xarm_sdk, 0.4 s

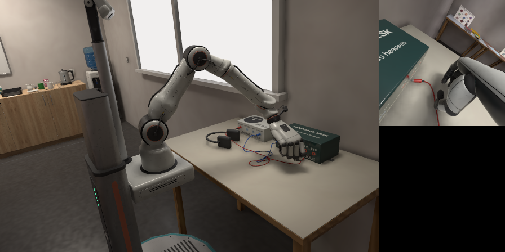R 616 -281 35, 6 0 -100, -8 -100 0, 12, tips 24 43 154, 25 91 156, 9 62 105, -14 57 94, -30 55 85. Base. Camera -334 -1039 660, 46 82 -34, 85 -52 -10
arm.set_servo_cartesian([616.2, -280.7, 35.0, -179.9, -3.5, -4.4])
arm.set_gripper_position(73)
arm.move_thumb(24.4, 43.2, 154.4)
arm.move_index(24.5, 90.8, 156.4)
arm.move_middle(9.1, 61.6, 104.9)
arm.move_ring(-13.9, 57.2, 94.0)
arm.move_little(-30.4, 55.1, 84.6)
base.move(0.0, 0.0, 0.0)

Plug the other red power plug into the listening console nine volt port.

arm.set_servo_cartesian([621.2, -280.9, 34.3, -179.9, -3.3, -4.5])
arm.set_gripper_position(72)
arm.move_thumb(24.0, 44.0, 154.6)
arm.move_index(24.8, 90.5, 156.3)
arm.move_middle(9.0, 61.9, 104.9)
arm.move_ring(-14.3, 57.3, 93.8)
arm.move_little(-30.0, 55.1, 84.8)
base.move(0.1, 0.0, 0.0)
